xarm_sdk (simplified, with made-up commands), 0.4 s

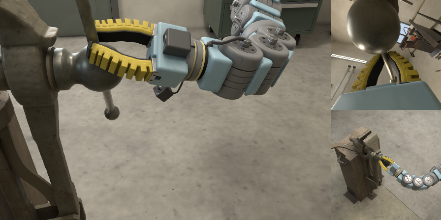R 424 -617 797, -35 -90 27, 73 -44 -52, 12. Base. Camera 816 -730 977, -68 41 -60, 51 86 0
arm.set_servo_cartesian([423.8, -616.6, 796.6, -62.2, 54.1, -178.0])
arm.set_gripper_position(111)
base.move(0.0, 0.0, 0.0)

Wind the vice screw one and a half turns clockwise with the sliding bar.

arm.set_servo_cartesian([374.9, -599.4, 808.2, 42.7, 72.1, -79.5])
arm.set_gripper_position(46)
base.move(-0.1, 0.0, 0.0)
